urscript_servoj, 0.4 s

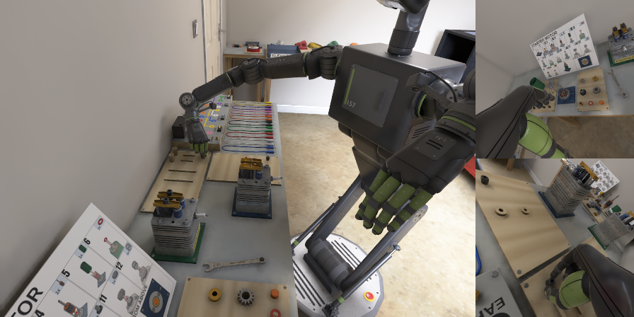R joints 69 53 -92 48 133 -75 -108, 492 -393 19, 1 3 -100, 1 100 3, 6, tips 15 32 124, 16 62 125, 6 43 74, -10 40 66, -22 39 59. L joints 53 71 -15 123 76 -102 37, 405 343 339, 0 0 -100, -100 0 0, 96, tips 15 12 123, 21 -106 124, 4 -106 125, -13 -107 122, -28 -104 102. Torso joints 447. Base. Camera 780 530 652, -36 -74 -56, -90 43 2
servoj([1.2079, 0.9218, -1.6055, 0.8392, 2.3278, -1.3139, -1.8829]) # right
rq_move(239) # right
set_thumb([0.015, 0.032, 0.124]) # right
set_index([0.016, 0.062, 0.125]) # right
set_middle([0.006, 0.043, 0.074]) # right
set_ring([-0.010, 0.040, 0.066]) # right
set_little([-0.022, 0.039, 0.059]) # right
servoj([0.9320, 1.2384, -0.2649, 2.1550, 1.3221, -1.7740, 0.6514]) # left
rq_move(0) # left
set_thumb([0.015, 0.012, 0.123]) # left
set_index([0.021, -0.106, 0.124]) # left
set_middle([0.004, -0.106, 0.125]) # left
set_ring([-0.013, -0.107, 0.122]) # left
set_little([-0.028, -0.104, 0.102]) # left
set_torso([0.447])
set_base([0.000, 0.000, 0.0000])

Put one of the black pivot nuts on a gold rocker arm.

rq_move(255) # right
set_thumb([0.016, 0.040, 0.123]) # right
set_index([0.016, 0.055, 0.124]) # right
set_ring([-0.010, 0.040, 0.065]) # right
set_little([-0.021, 0.039, 0.059]) # right
set_base([0.000, 0.000, 0.0001])
